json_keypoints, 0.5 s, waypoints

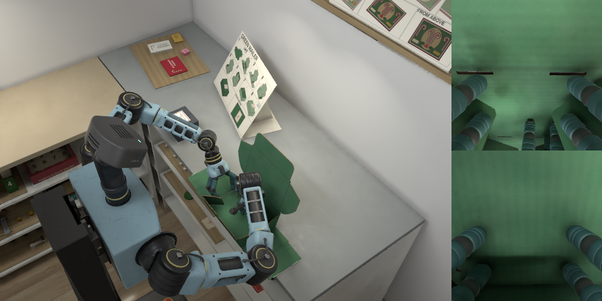R 488 -32 19, 8 0 -100, 1 100 0, 63, tips 19 -40 131, 19 40 131, -19 40 131, -19 -40 131. L 466 113 31, 0 -53 -85, 100 0 0, 64, tips 19 40 131, 19 -40 131, -19 -40 131, -19 38 131. Base. Camera -97 -772 1394, 37 57 -73, 83 -56 -2
{"right": {"points": [478.5, -32.4, 138.3, 488.2, -74.1, 18.7, 488.7, 9.3, 18.8], "thumb": [18.6, -39.8, 131.0], "index": [18.6, 39.9, 131.0], "middle": [-18.6, 40.0, 131.1], "ring": [-18.6, -40.3, 131.1]}, "left": {"points": [466.0, 176.3, 132.5, 507.5, 112.5, 30.7, 423.7, 112.9, 30.8], "thumb": [18.8, 40.0, 131.0], "index": [18.6, -40.0, 131.4], "middle": [-18.6, -39.6, 131.1], "ring": [-18.6, 38.0, 131.0]}, "base": [0.0, 0.0, 0.000]}

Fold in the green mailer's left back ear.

{"right": {"points": [477.2, -33.2, 130.5, 487.5, -77.5, 11.0, 488.1, 10.8, 11.0], "thumb": [19.4, -40.5, 131.5], "index": [18.6, 43.5, 132.3], "ring": [-18.6, -40.0, 131.1]}, "left": {"points": [459.4, 194.3, 131.8, 501.0, 130.6, 30.0, 417.0, 130.9, 30.1], "thumb": [18.7, 40.0, 131.8], "index": [18.6, -40.3, 131.4], "middle": [-18.6, -39.9, 131.1], "ring": [-18.6, 41.8, 131.0]}, "base": [-0.1, -0.1, 0.000]}
